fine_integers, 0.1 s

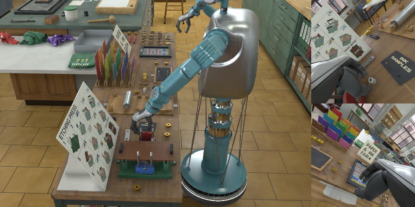R 345 -420 210, 0 0 -100, 100 0 0, 27, tips 14 26 124, 21 68 125, 4 68 125. L 319 536 43, -11 -3 -99, -96 -25 12, 29, tips 15 -25 124, 24 -69 125, 6 -69 125. Base. Camera -79 1668 949, 24 -81 -53, -96 -29 0
34478,-42042,21008,-22233,-22159,2,2715,1448,2563,12395,2103,6762,12506,376,6795,12533,31896,53567,4348,24093,-18700,-1133,2915,1512,-2483,12400,2384,-6891,12505,647,-6905,12512,0,0,0

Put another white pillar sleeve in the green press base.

34479,-42050,21003,-22235,-22158,2,2737,1460,2551,12397,2098,6721,12504,378,6809,12540,32020,52927,2249,24020,-18661,-1104,1801,1512,-3183,12400,2384,-6191,12505,646,-6105,12512,0,9,1
